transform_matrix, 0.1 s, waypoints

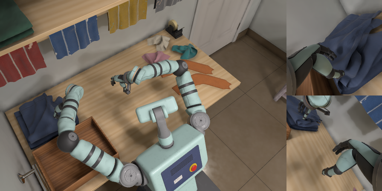R 559 9 1003, 9 3 -100, 93 35 9, 60, tips 13 3 104, 18 76 106, 4 75 105. L 662 317 882, 4 -1 -100, -17 -99 0, 43, tips 13 -11 104, 17 -67 105, 4 -68 105. Base. Camera -124 370 2052, 44 -34 -83, -59 -80 2
right matrix: -0.346 0.934 0.086 0.559 0.938 0.345 0.031 0.009 -0.001 0.092 -0.996 1.003; gripper: 0.060; thumb: 0.013 0.003 0.104; index: 0.018 0.076 0.106; middle: 0.004 0.075 0.105
left matrix: 0.985 -0.168 0.038 0.662 -0.168 -0.986 -0.008 0.317 0.038 0.002 -0.999 0.882; gripper: 0.043; thumb: 0.013 -0.011 0.104; index: 0.017 -0.067 0.105; middle: 0.004 -0.068 0.105
base: 0.000 0.000 0.000

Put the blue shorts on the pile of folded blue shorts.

right matrix: -0.341 0.936 0.090 0.559 0.940 0.340 0.024 0.009 -0.008 0.093 -0.996 1.003
left matrix: 0.985 -0.167 0.049 0.663 -0.167 -0.986 -0.010 0.317 0.050 0.002 -0.999 0.882; index: 0.017 -0.066 0.105; middle: 0.004 -0.067 0.105
